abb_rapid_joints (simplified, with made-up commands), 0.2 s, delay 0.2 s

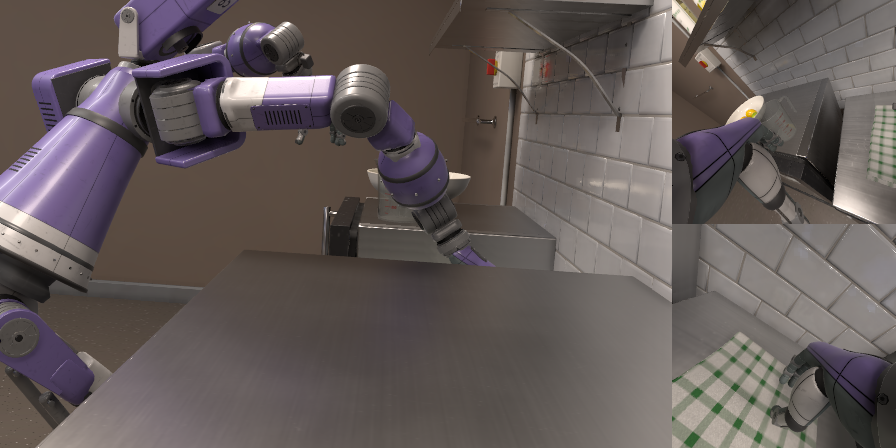R joints -41 125 26 81 60 -39 102, 558 -495 766, -1 1 -100, 64 -77 -2, 36, tips 16 26 123, 21 75 125, 4 79 124, -12 78 122. L joints 140 8 -82 101 73 -98 91, 475 -96 1074, 0 0 -100, -100 0 0, 96, tips 15 12 123, 21 -106 124, 4 -106 125, -13 -107 122. Torso joints 360. Camera -613 -1390 1144, 66 74 -15, 75 -66 6
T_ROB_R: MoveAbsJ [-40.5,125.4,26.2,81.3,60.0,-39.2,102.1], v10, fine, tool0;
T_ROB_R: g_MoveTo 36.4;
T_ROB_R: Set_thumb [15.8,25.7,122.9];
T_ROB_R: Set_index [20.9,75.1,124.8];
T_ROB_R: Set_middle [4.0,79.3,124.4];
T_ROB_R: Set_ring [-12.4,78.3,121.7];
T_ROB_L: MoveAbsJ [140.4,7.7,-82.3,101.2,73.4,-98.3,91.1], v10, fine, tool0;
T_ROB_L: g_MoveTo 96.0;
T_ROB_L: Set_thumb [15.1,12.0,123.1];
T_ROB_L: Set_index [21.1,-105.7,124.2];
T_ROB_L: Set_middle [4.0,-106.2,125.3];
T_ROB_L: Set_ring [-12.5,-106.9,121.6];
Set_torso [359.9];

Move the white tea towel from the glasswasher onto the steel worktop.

T_ROB_R: MoveAbsJ [-48.3,129.7,30.4,60.4,84.3,-33.3,76.2], v500, fine, tool0;
T_ROB_R: g_MoveTo 51.8;
T_ROB_R: Set_thumb [14.8,13.5,124.6];
T_ROB_R: Set_index [20.9,80.5,125.9];
T_ROB_R: Set_middle [4.0,80.4,125.5];
T_ROB_R: Set_ring [-12.4,80.6,121.7];
T_ROB_L: MoveAbsJ [140.4,7.8,-82.2,101.2,73.4,-98.4,91.1], v10, fine, tool0;
